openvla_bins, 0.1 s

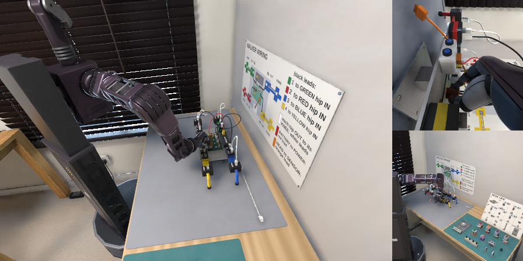R 65 67 843, 82 35 45, 1 -79 61, 3, tips 9 29 104, 13 52 106, 6 38 53, -8 36 47, -18 35 42. Base. Camera 646, -8 -80 -60

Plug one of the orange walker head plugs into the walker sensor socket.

128 128 128 128 128 128 0 128 128 128 128 128 128 128 128 128 128 128 128 128 128 128 128 128 128
